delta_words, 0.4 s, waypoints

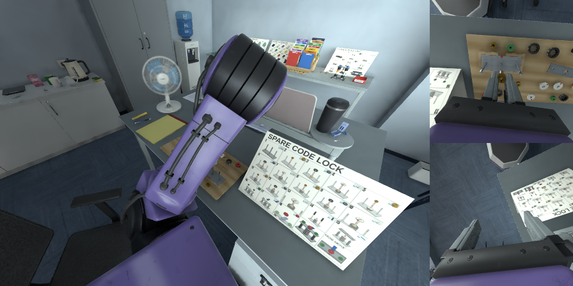R 433 165 9, 0 100 0, -56 0 83, 94. L -12 512 447, 0 100 0, -62 0 79, 18. Base. Head 56 42. Camera 627, 0 67 74, 100 0 0

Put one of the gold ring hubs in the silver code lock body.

R away 1 tipaway 0 L down 28 tipaway 0 close 18 B500500500
